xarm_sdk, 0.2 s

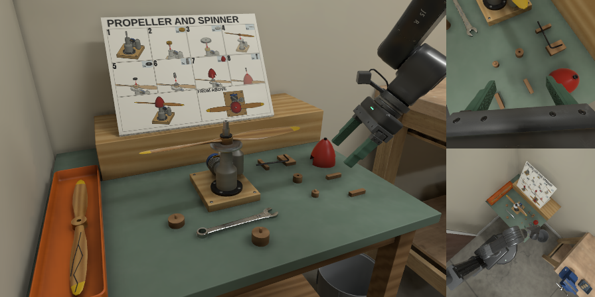R 533 -74 87, 28 51 -81, 92 -38 8, 88. Base. Camera 17 411 396, 85 -32 -42, -35 -94 -1
arm.set_servo_cartesian([533.4, -74.4, 86.6, 174.7, -35.2, 70.5])
arm.set_gripper_position(679)
base.move(0.0, 0.0, 0.0)

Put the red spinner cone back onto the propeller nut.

arm.set_servo_cartesian([566.9, -111.2, 87.4, 177.0, -41.2, 48.4])
base.move(0.1, 0.0, 0.0)
